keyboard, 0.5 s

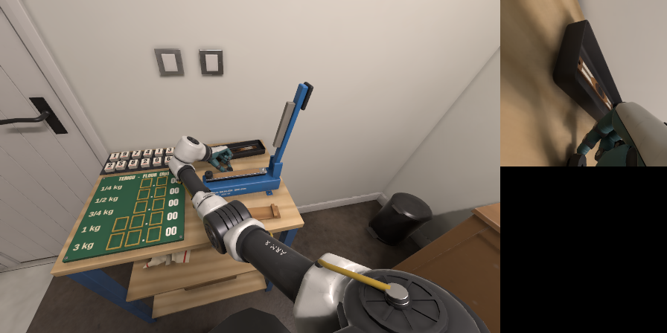R -64 538 584, 61 79 -8, 12 0 99, 13, tips 15 25 125, 15 63 125, 6 44 74, -10 40 65, -21 39 59. Base. Head -35 37. Camera 555, 4 67 74, 100 -6 0

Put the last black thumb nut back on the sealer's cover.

> d1 r13 q1 x13 thumb 0 5 -2 index 0 -4 -1 middle 0 0 -4 ring 0 0 -4 little 0 0 -4
